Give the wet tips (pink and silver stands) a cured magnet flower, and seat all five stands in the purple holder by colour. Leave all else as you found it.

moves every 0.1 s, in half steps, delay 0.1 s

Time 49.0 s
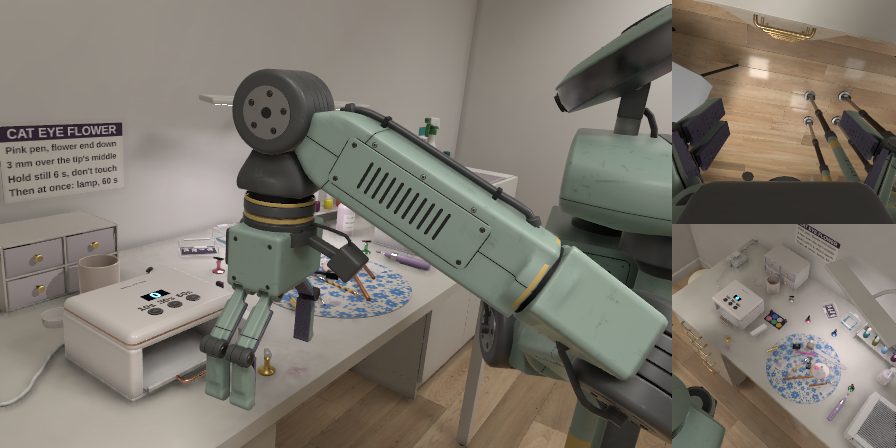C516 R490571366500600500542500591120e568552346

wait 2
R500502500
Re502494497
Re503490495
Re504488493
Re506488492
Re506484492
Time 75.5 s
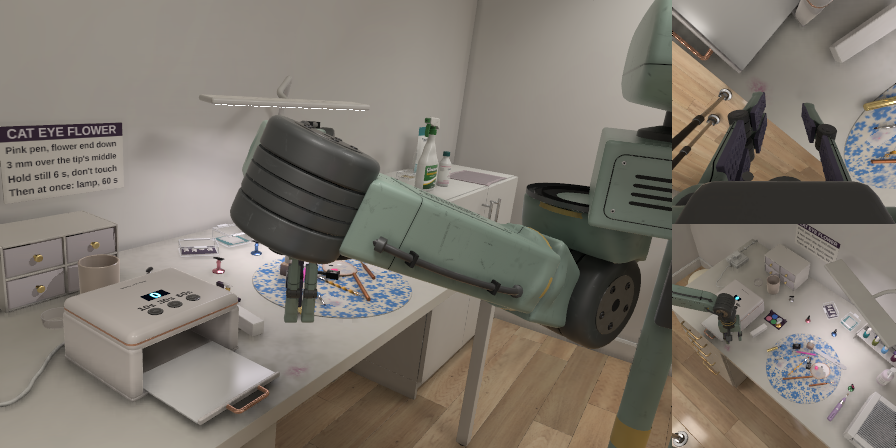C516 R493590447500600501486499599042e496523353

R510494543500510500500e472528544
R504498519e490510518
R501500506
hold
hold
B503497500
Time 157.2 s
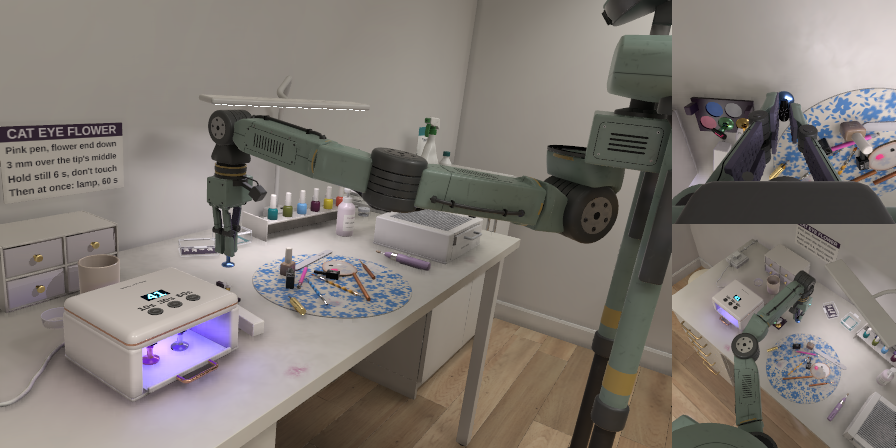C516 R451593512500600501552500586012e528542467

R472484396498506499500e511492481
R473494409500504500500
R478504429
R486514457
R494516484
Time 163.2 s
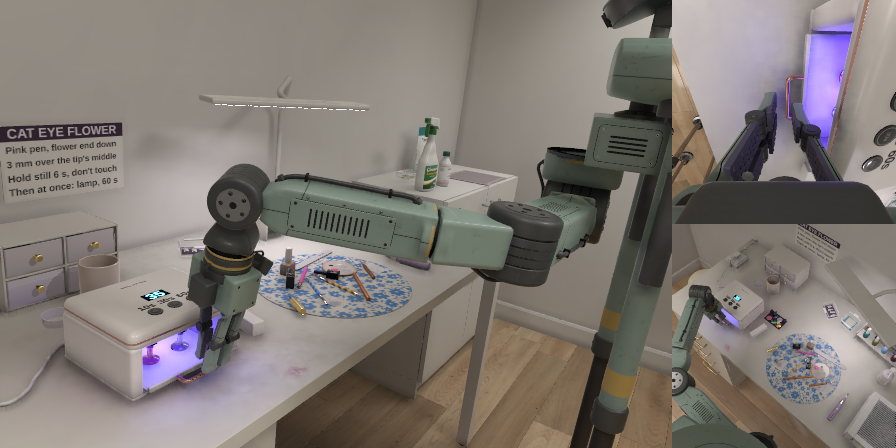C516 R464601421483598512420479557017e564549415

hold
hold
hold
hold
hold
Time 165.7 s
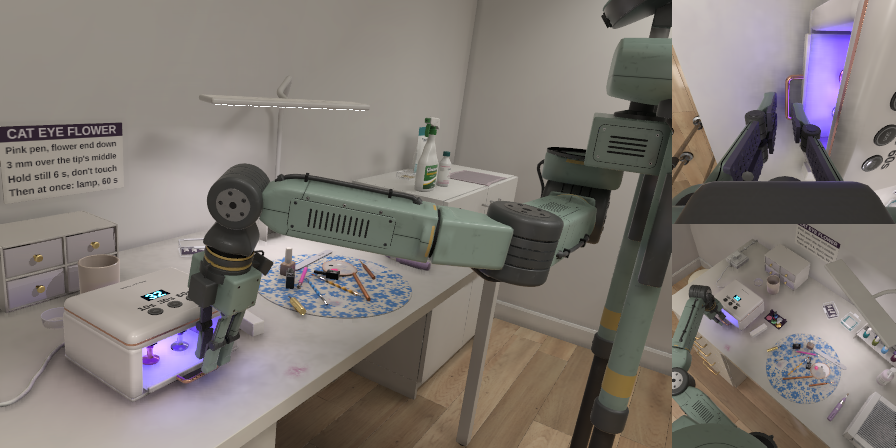C516 R464601421483598512420479557017e564549415

hold
hold
hold
hold
hold
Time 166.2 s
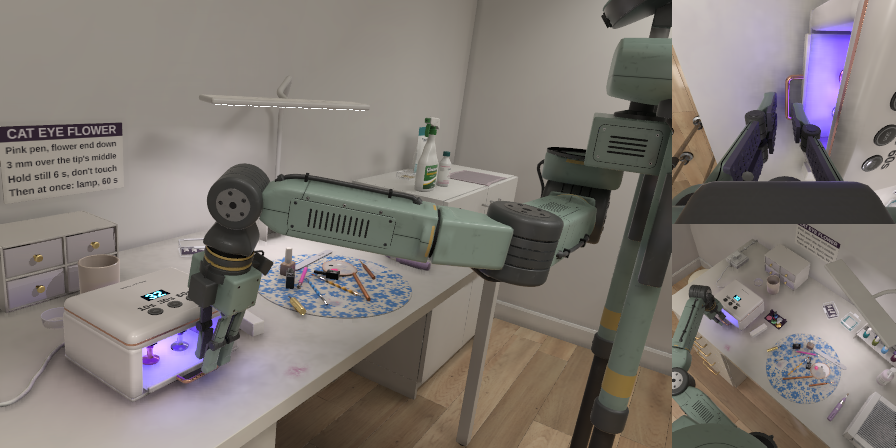C516 R464601421483598512420479557017e564549415

hold
hold
hold
hold
hold
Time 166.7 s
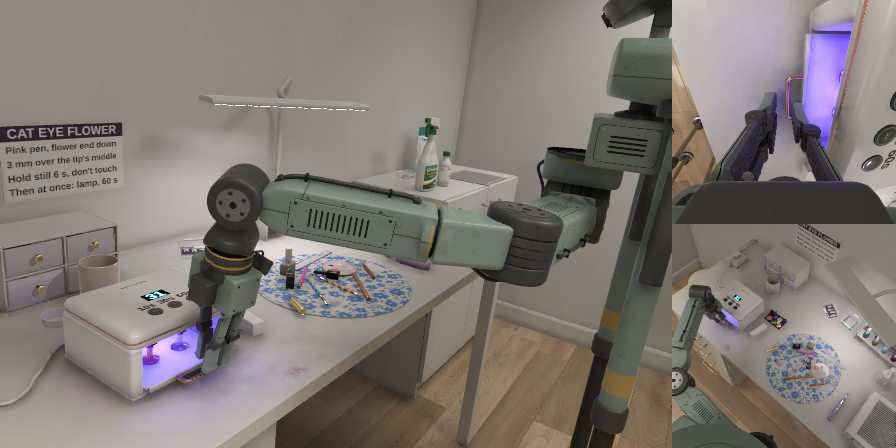C516 R464601421483598512420479557017e564549415

hold
hold
hold
hold
hold
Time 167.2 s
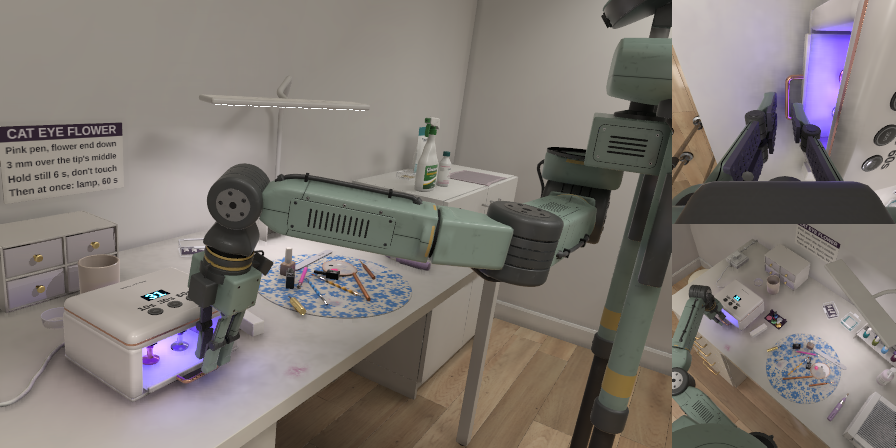C516 R464601421483598512420479557017e564549415

hold
hold
hold
hold
hold
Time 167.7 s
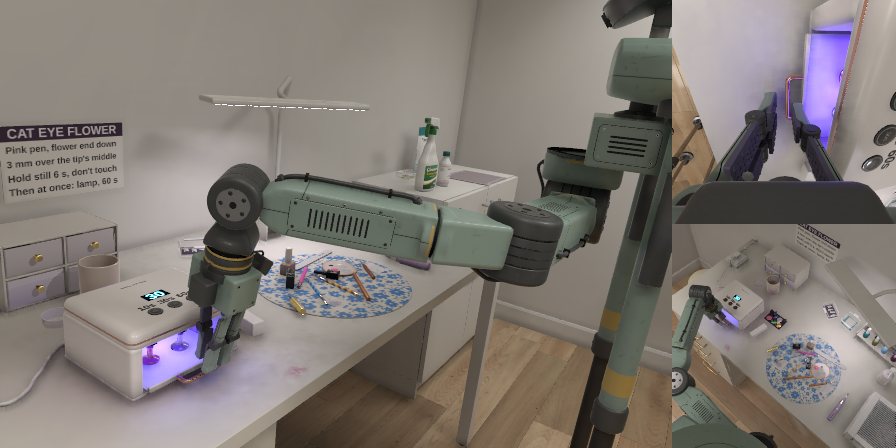C516 R464601421483598512420479557017e564549415

hold
hold
hold
hold
hold
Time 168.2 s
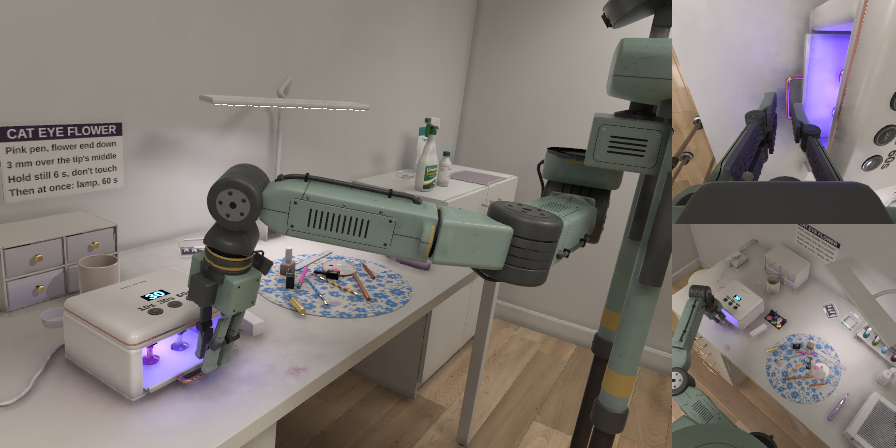C516 R464601421483598512420479557017e564549415

hold
hold
hold
hold
hold
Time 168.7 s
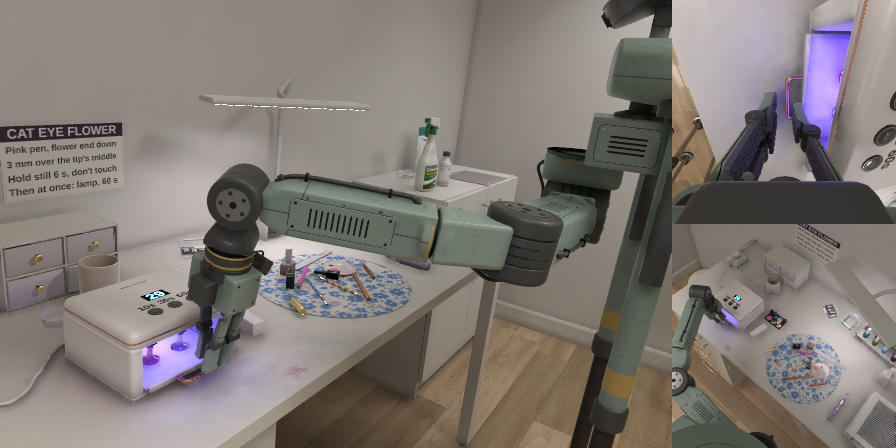C516 R464601421483598512420479557017e564549415

hold
hold
hold
hold
hold
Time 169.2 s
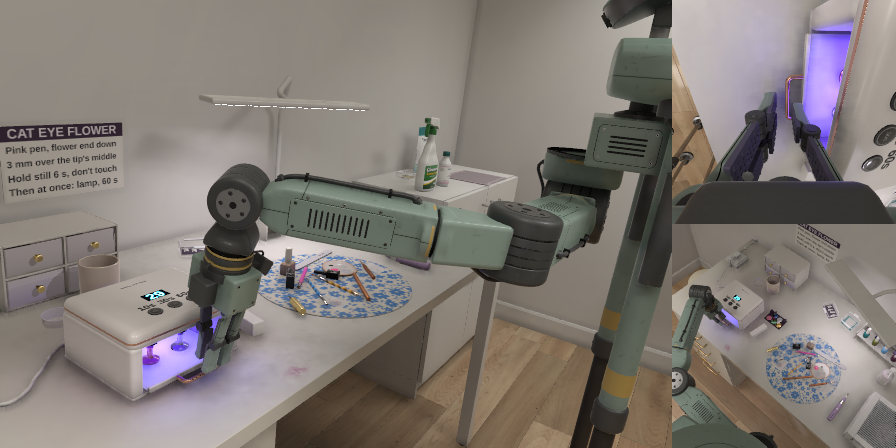C516 R464601421483598512420479557017e564549415

hold
hold
hold
hold
hold
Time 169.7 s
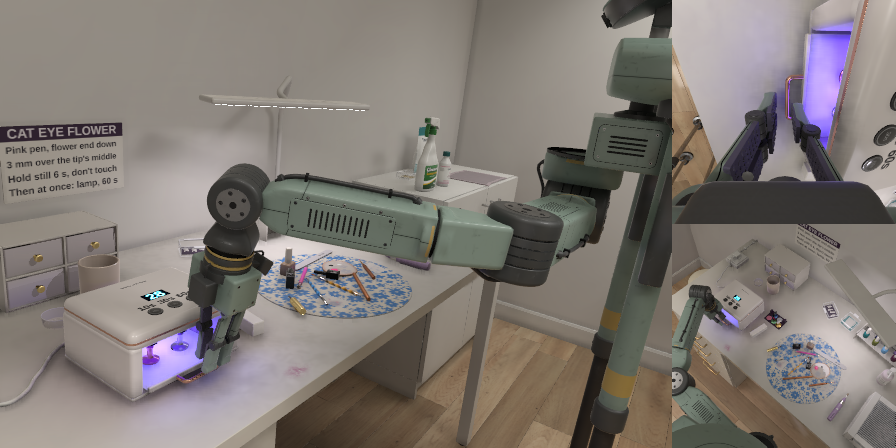C516 R464601421483598512420479557017e564549415

hold
hold
hold
hold
hold
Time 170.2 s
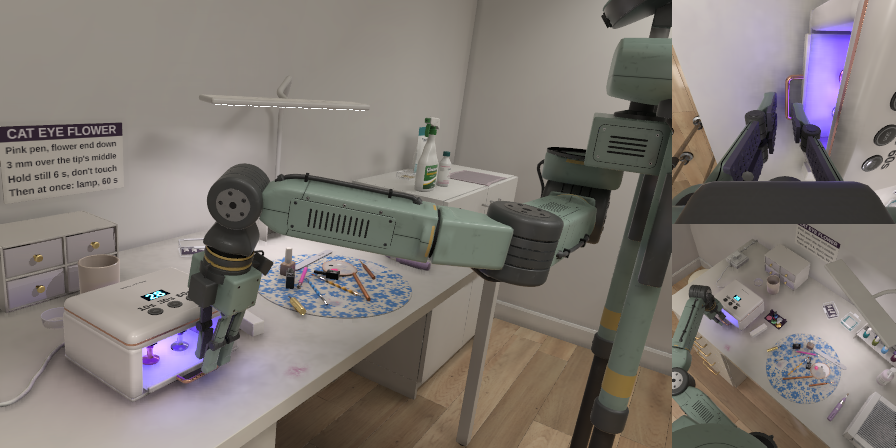C516 R464601421483598512420479557017e564549415

hold
hold
hold
hold
hold
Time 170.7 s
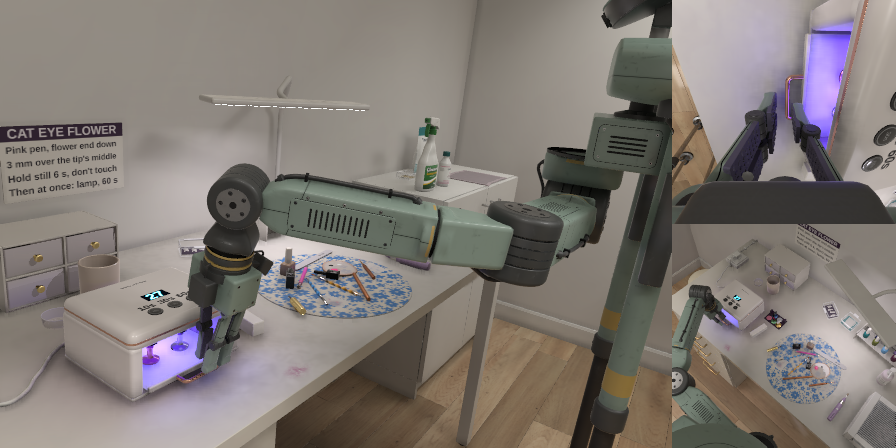C516 R464601421483598512420479557017e564549415

hold
hold
hold
hold
hold
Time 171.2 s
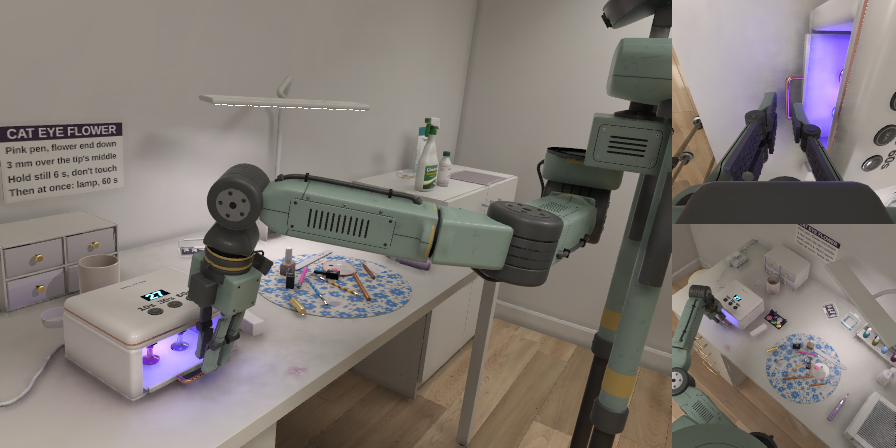C516 R464601421483598512420479557017e564549415

hold
hold
hold
hold
hold
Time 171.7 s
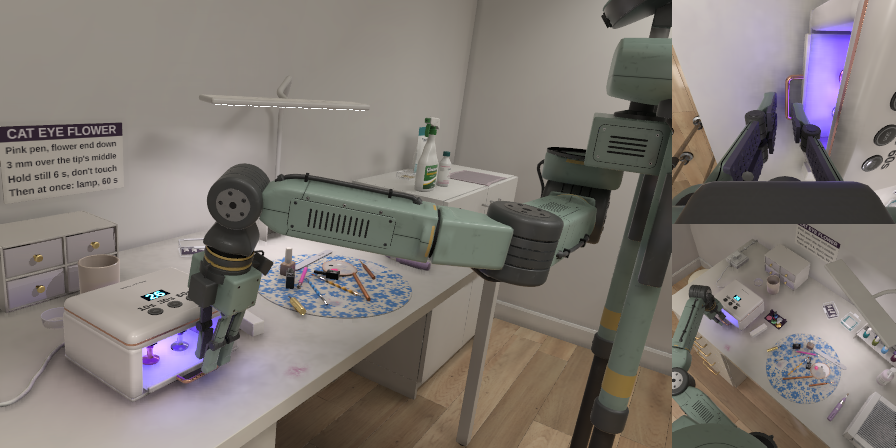C516 R464601421483598512420479557017e564549415

hold
hold
hold
hold
hold
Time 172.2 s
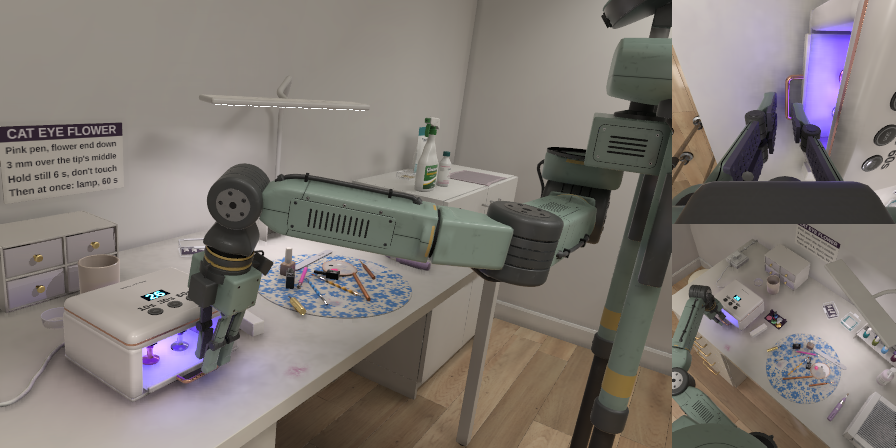C516 R464601421483598512420479557017e564549415

hold
hold
hold
hold
hold
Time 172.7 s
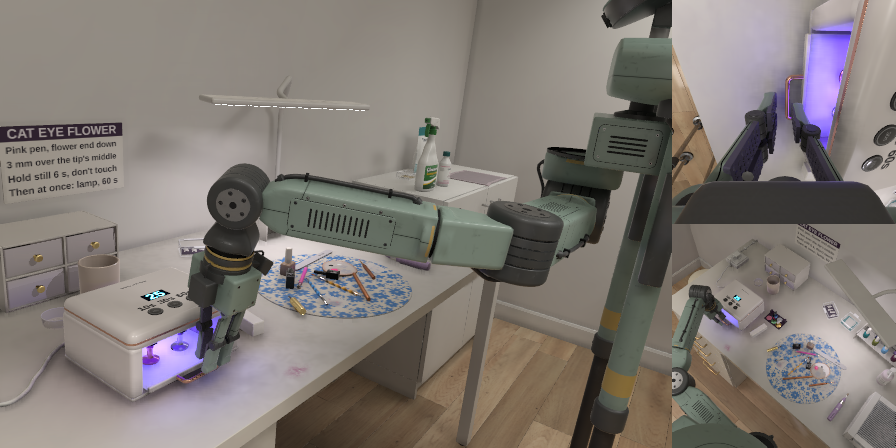C516 R464601421483598512420479557017e564549415

hold
hold
hold
hold
hold
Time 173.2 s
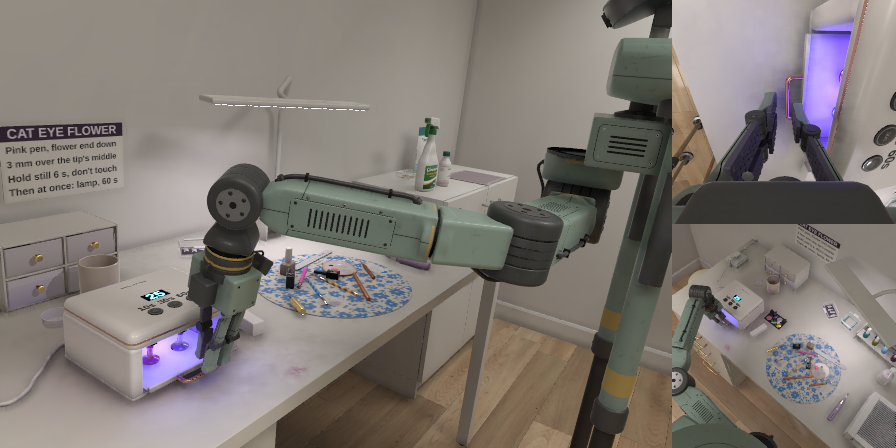C516 R464601421483598512420479557017e564549415

hold
hold
hold
hold
hold
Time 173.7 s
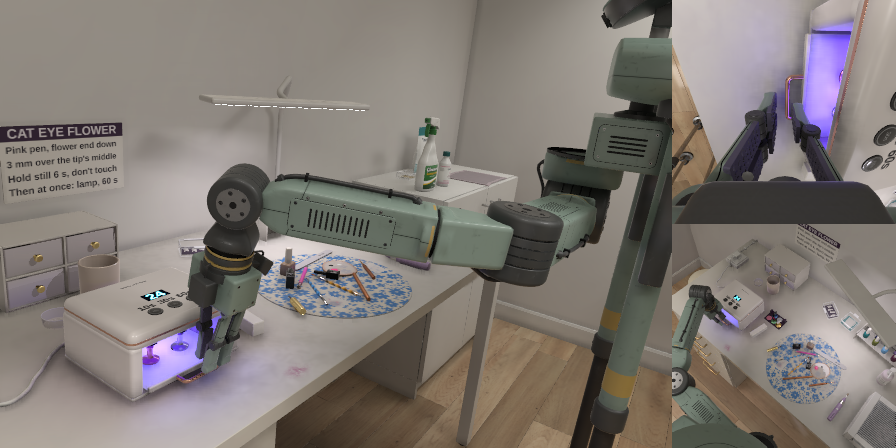C516 R464601421483598512420479557017e564549415

hold
hold
hold
hold
hold
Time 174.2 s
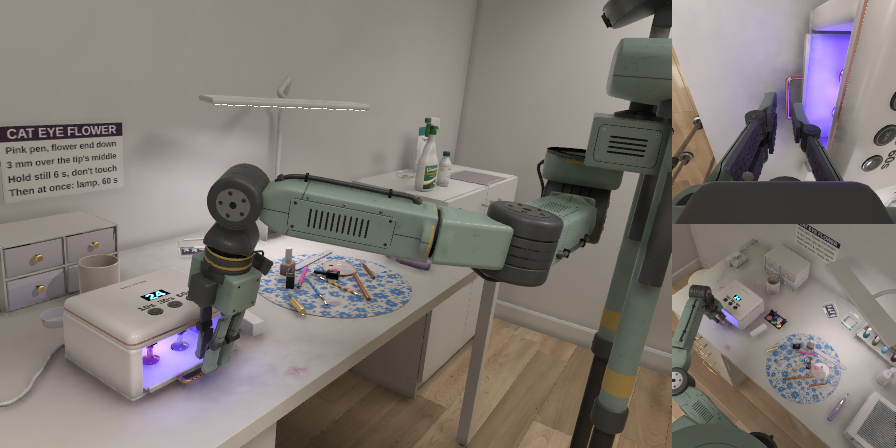C516 R464601421483598512420479557017e564549415

hold
hold
hold
hold
hold
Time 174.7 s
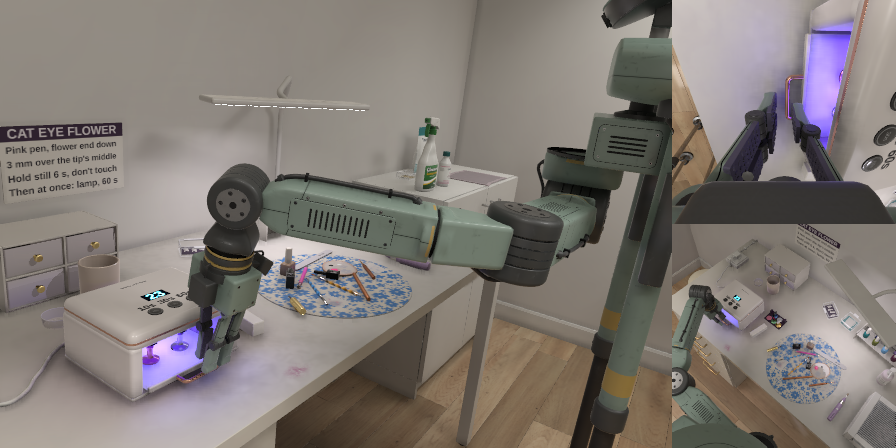C516 R464601421483598512420479557017e564549415

hold
hold
hold
hold
hold
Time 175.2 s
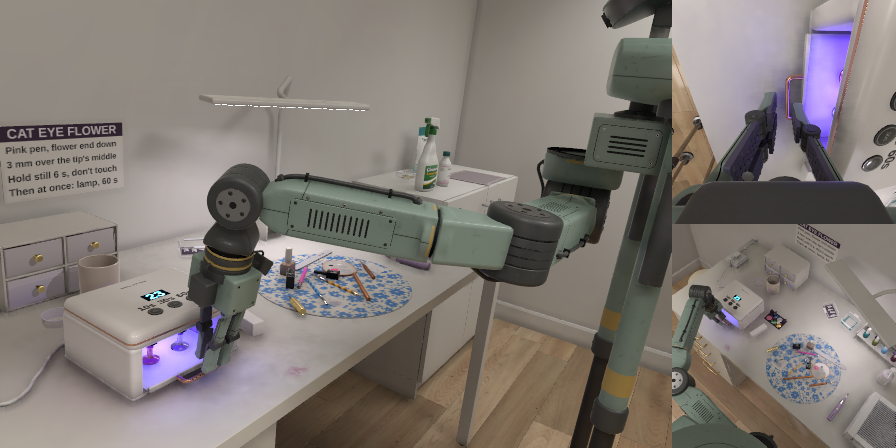C516 R464601421483598512420479557017e564549415

hold
hold
hold
hold
hold
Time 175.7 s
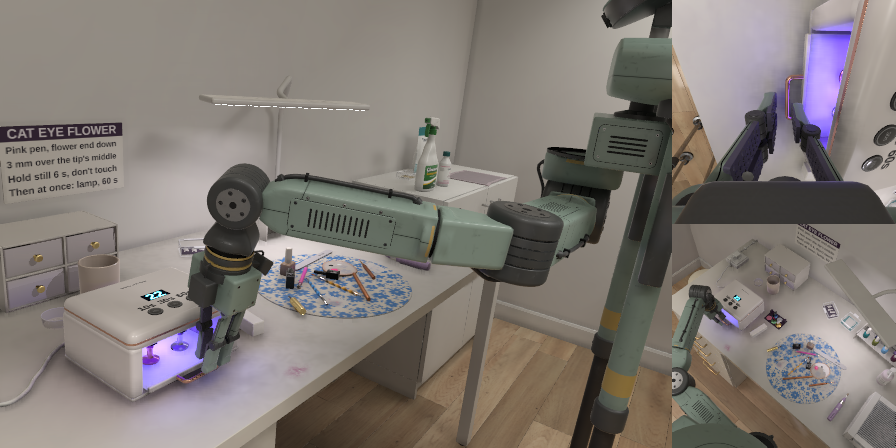C516 R464601421483598512420479557017e564549415

hold
hold
hold
hold
hold
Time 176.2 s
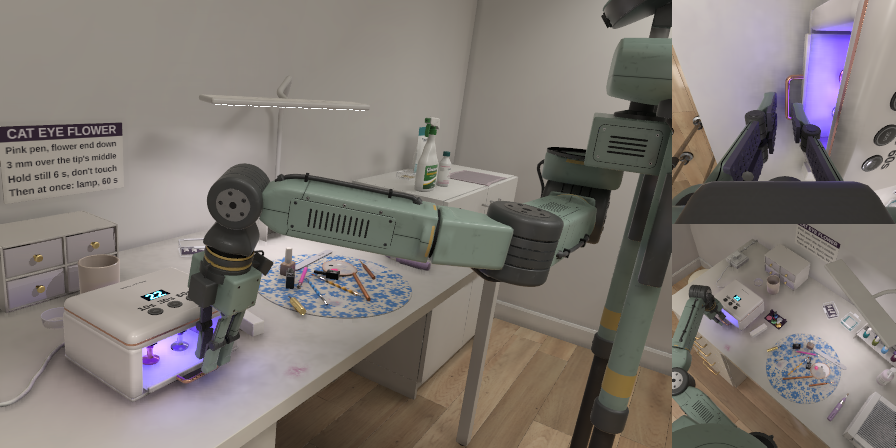C516 R464601421483598512420479557017e564549415

hold
hold
hold
hold
hold
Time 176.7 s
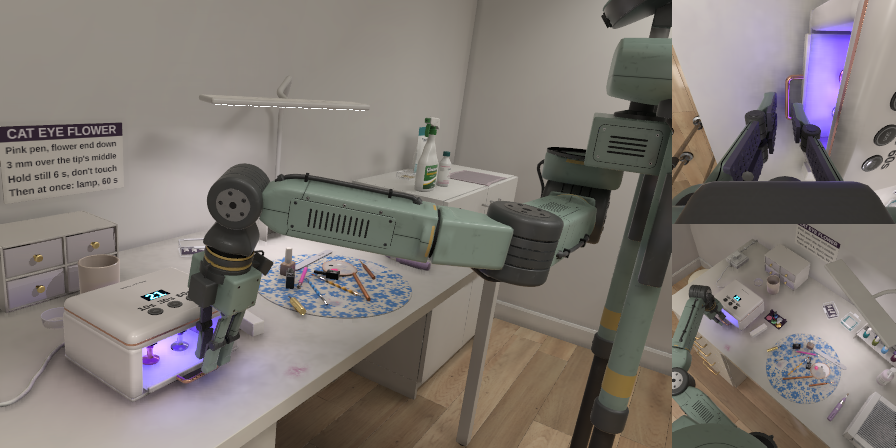C516 R464601421483598512420479557017e564549415

hold
hold
hold
hold
hold
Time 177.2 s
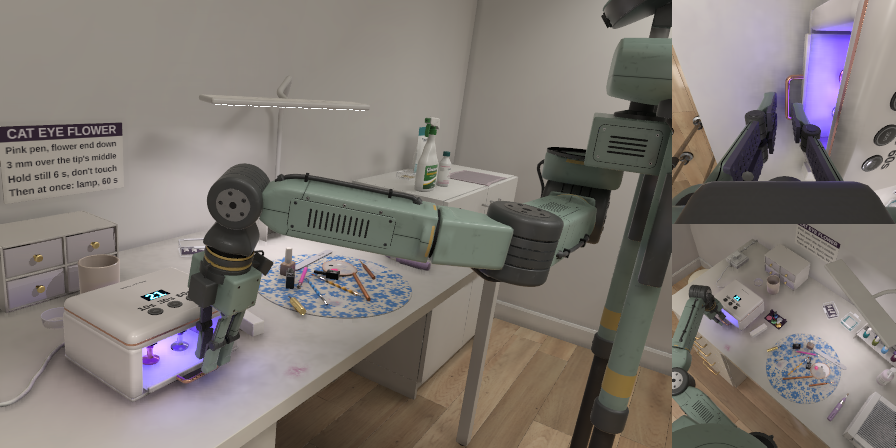C516 R464601421483598512420479557017e564549415

hold
hold
hold
hold
hold
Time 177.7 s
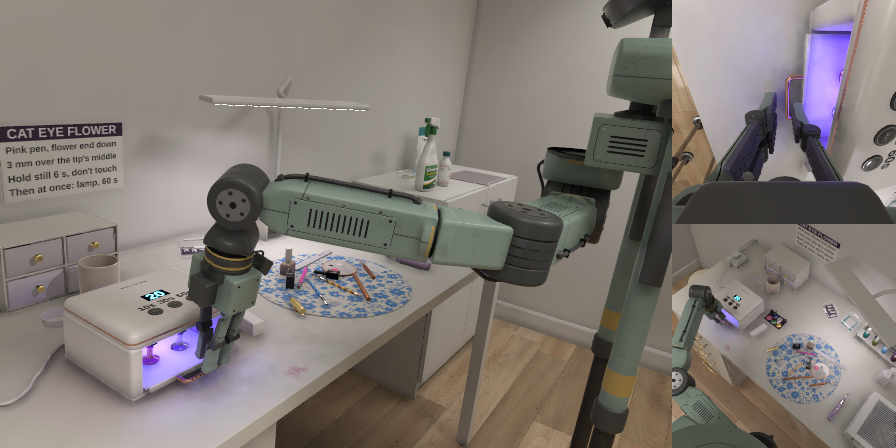C516 R464601421483598512420479557017e564549415

hold
hold
hold
hold
hold
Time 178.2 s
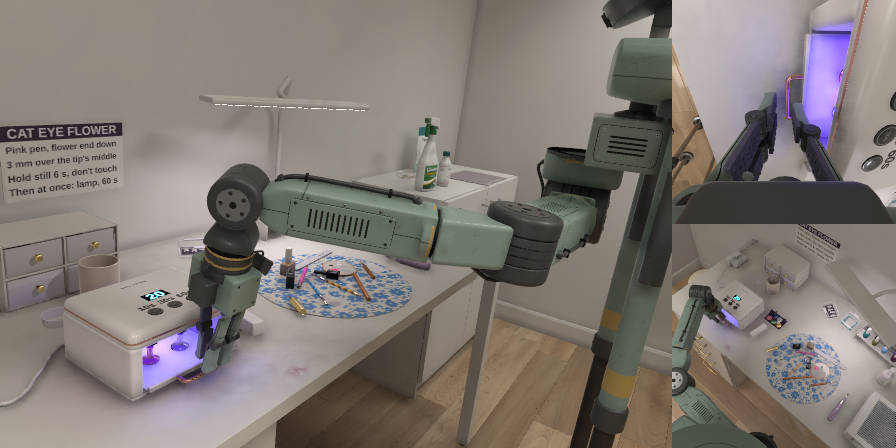C516 R464601421483598512420479557017e564549415

hold
hold
hold
hold
hold
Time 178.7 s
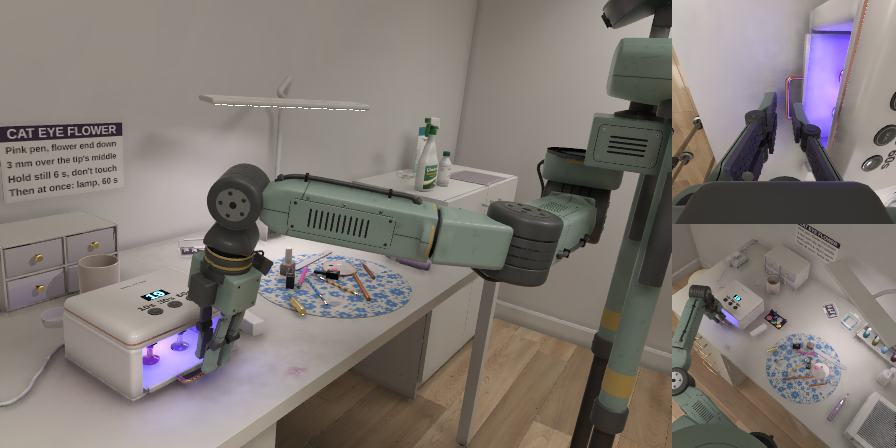C516 R464601421483598512420479557017e564549415

hold
hold
hold
hold
hold
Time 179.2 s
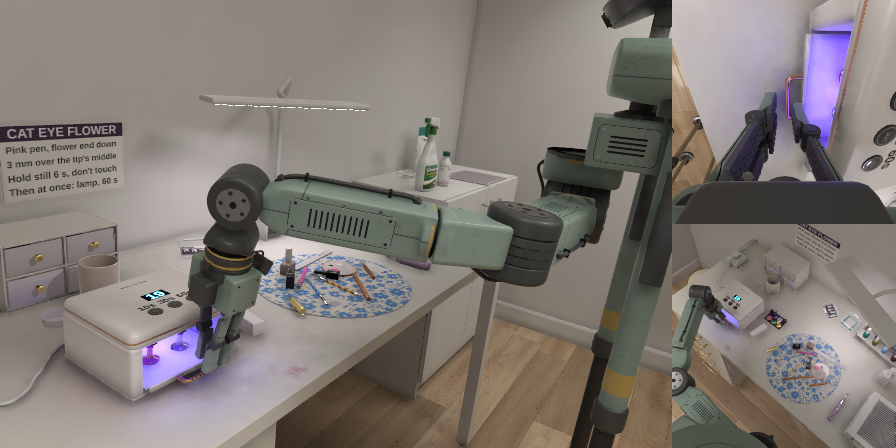C516 R464601421483598512420479557017e564549415

hold
hold
hold
hold
hold
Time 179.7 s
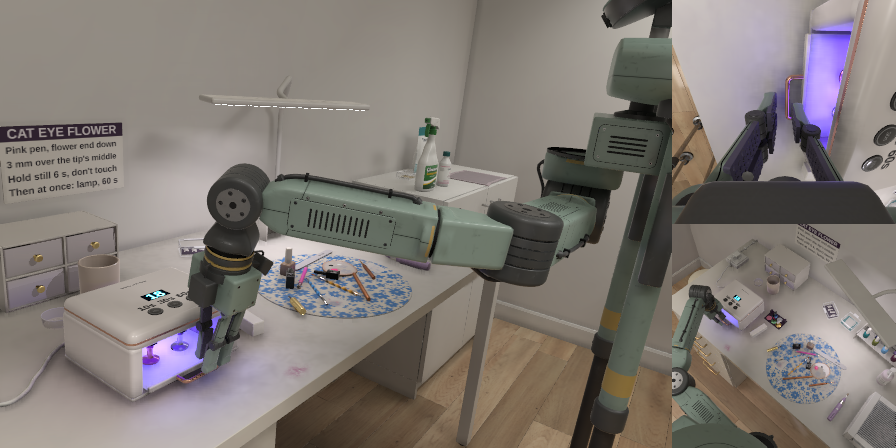C516 R464601421483598512420479557017e564549415

hold
hold
hold
hold
hold
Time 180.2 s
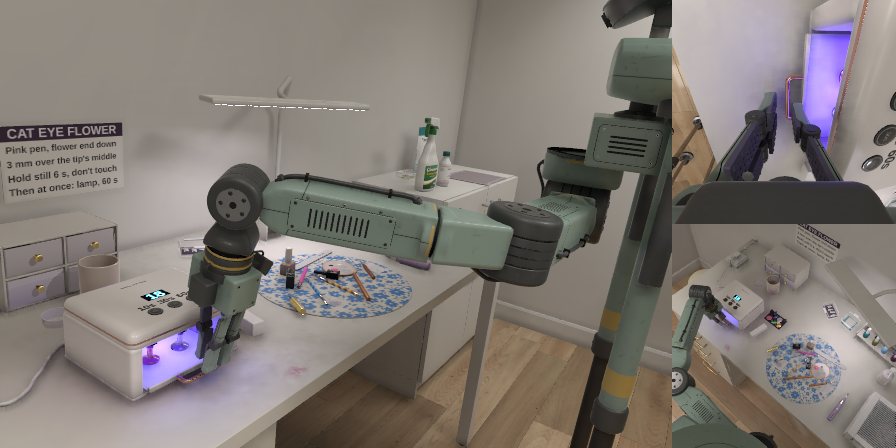C516 R464601421483598512420479557017e564549415

hold
hold
hold
hold
hold
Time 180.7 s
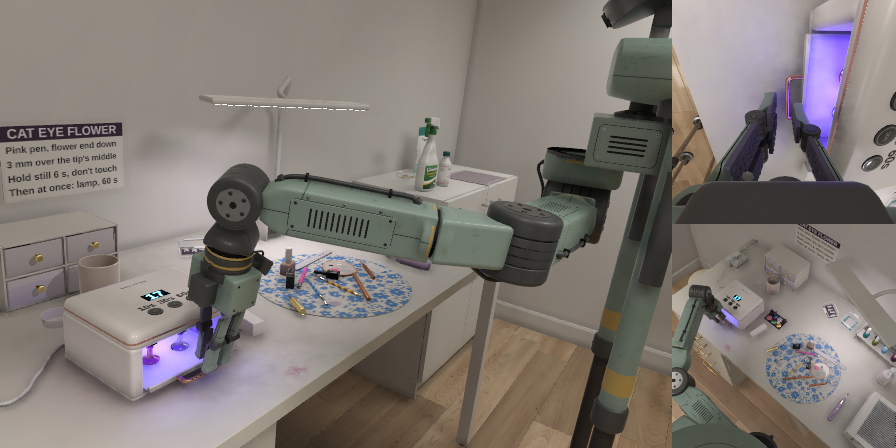C516 R464601421483598512420479557017e564549415

hold
hold
hold
hold
hold
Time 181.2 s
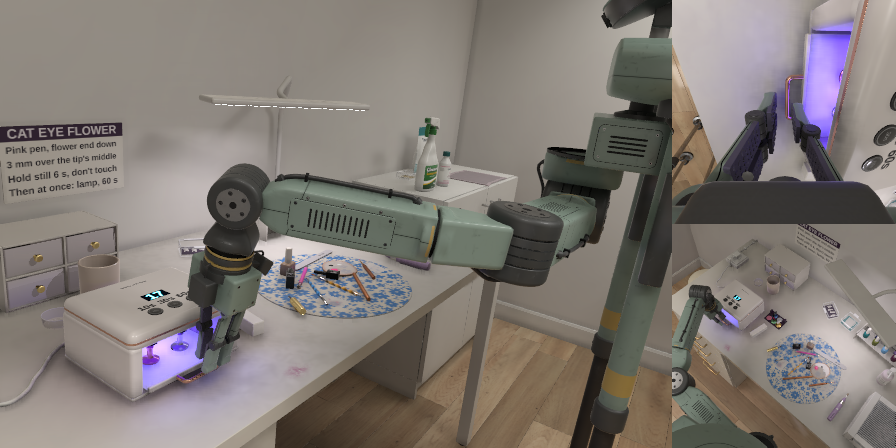C516 R464601421483598512420479557017e564549415

hold
hold
hold
hold
hold
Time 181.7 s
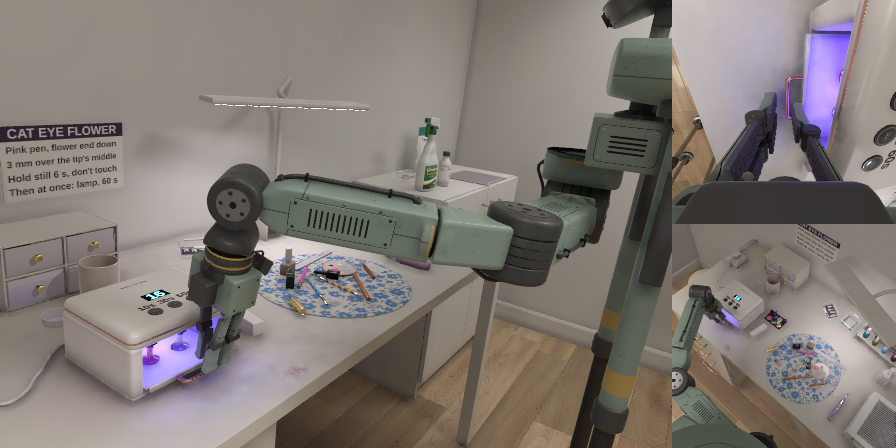C516 R464601421483598512420479557017e564549415

hold
hold
hold
hold
hold
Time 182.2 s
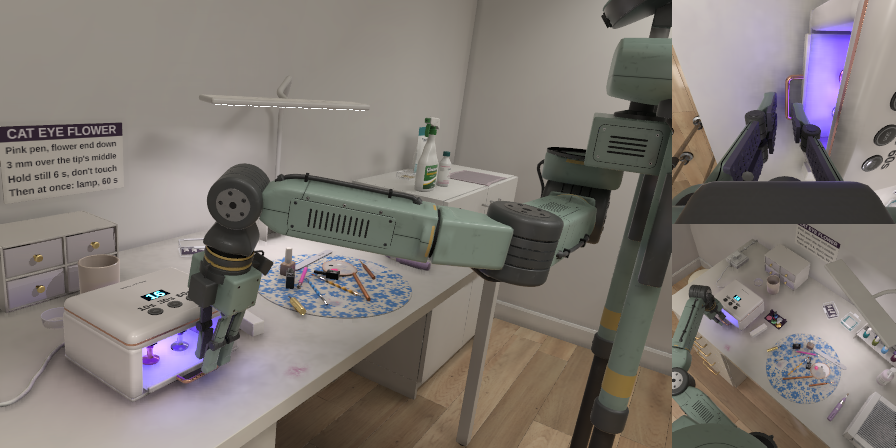C516 R464601421483598512420479557017e564549415

hold
hold
hold
hold
hold
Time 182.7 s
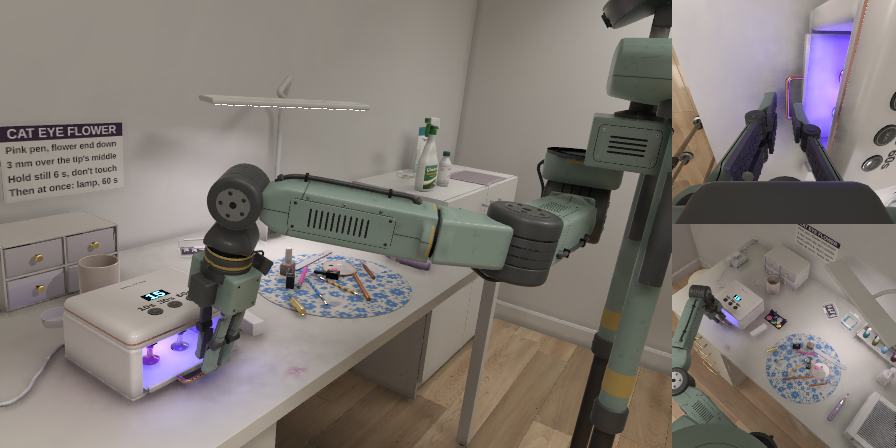C516 R464601421483598512420479557017e564549415

hold
hold
hold
hold
hold
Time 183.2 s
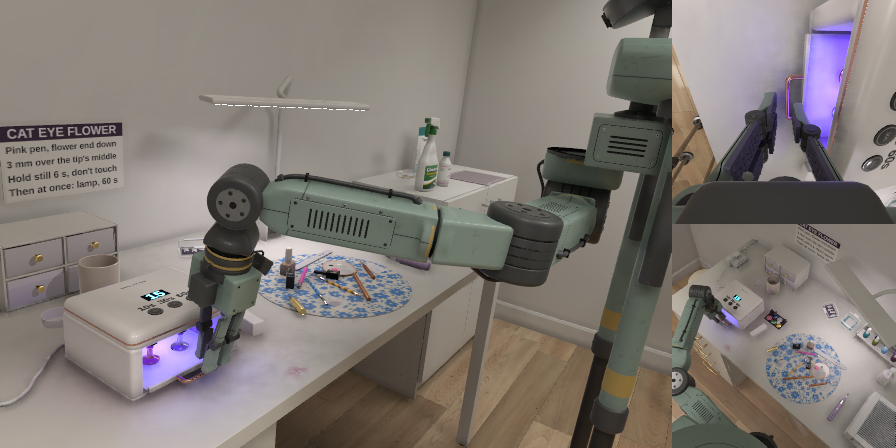C516 R464601421483598512420479557017e564549415

hold
hold
hold
hold
hold
